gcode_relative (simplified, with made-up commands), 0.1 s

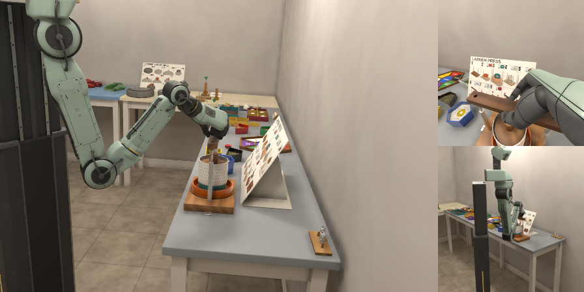R 298 482 256, -28 53 -80, 87 49 2, 15, tips 21 32 149, 20 79 150, 8 54 76, -13 52 68. Base. Camera 1039 -694 632, -50 82 -29, 84 54 5

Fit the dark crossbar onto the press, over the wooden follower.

G91 G1 X-0.1 Y0.2 Z-4.6 A0.0 B0.0 C0.0 S0.4
